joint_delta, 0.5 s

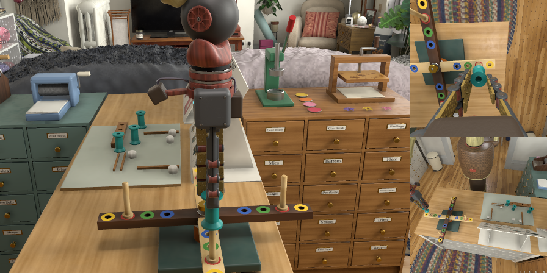R joints 24 47 25 62 0 45 -25, 689 -293 219, 0 0 -100, 2 -100 0, 32. Torso joints 429. Base. Camera 659 -956 574, 3 93 -37, 100 -4 -1

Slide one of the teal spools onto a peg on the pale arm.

R500551508474500467499493 B500500500
